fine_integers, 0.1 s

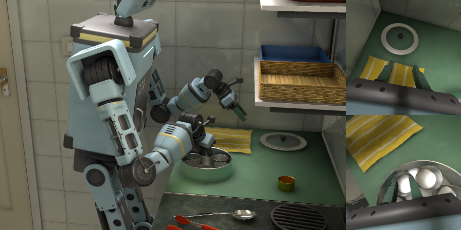R 331 12 38, 27 48 -83, 88 -48 1, 29. L 467 235 128, 65 0 -76, -1 -100 -1, 50. Base. Camera 448 -1651 811, -14 93 -34, 99 15 0
33149,1203,3842,-23697,-14159,-7172,2937,46730,23481,12760,-29445,130,-10796,5049,0,0,0

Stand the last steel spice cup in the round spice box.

33139,1185,3665,-23674,-14199,-7096,1937,46748,23465,12749,-29447,129,-10793,5049,2,0,0
